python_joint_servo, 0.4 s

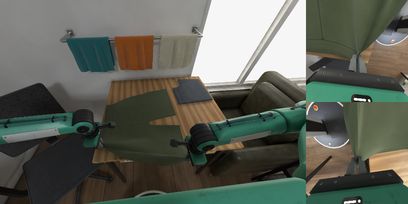R joints 73 54 -104 143 61 -83 2, 313 -197 870, 0 -1 -100, 100 0 0, 11. L joints 80 56 -104 128 71 -76 -16, 424 229 866, 1 0 -100, -100 2 -1, 6. Torso joints 657. Base. Head -6 46. Camera 135 -8 1449, 69 -7 -72, -10 -99 0
right.servo_j([1.272, 0.941, -1.812, 2.502, 1.070, -1.442, 0.043])
right.gripper.move(0.011)
left.servo_j([1.396, 0.973, -1.815, 2.226, 1.239, -1.324, -0.279])
left.gripper.move(0.006)
torso.move(0.657)
base.move(0.000, 0.000, 0.000)
head.move(-0.100, 0.799)

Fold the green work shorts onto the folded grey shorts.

right.servo_j([1.355, 0.941, -1.738, 2.471, 1.217, -1.469, -0.014])
right.gripper.move(0.006)
left.servo_j([1.419, 0.971, -1.795, 2.206, 1.278, -1.340, -0.306])
left.gripper.move(0.000)
